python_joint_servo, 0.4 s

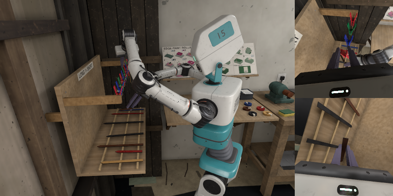R joints 102 12 -93 83 -94 50 -65, 568 133 1104, 40 55 -74, 46 57 68, 17. L joints 128 29 -83 64 -71 84 6, 591 111 1388, 52 -42 -74, -61 -79 1, 29. Torso joints 402. Base. Camera -183 1013 1658, 52 -76 -39, -84 -55 -5
right.servo_j([1.775, 0.208, -1.625, 1.457, -1.633, 0.881, -1.139])
right.gripper.move(0.017)
left.servo_j([2.226, 0.502, -1.452, 1.109, -1.246, 1.463, 0.097])
left.gripper.move(0.029)
torso.move(0.402)
base.move(0.000, 0.000, 0.000)

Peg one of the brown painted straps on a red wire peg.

right.servo_j([1.812, 0.330, -1.544, 1.646, -1.861, 0.845, -0.104])
right.gripper.move(0.000)
left.servo_j([2.228, 0.499, -1.457, 1.109, -1.255, 1.468, 0.090])
left.gripper.move(0.013)
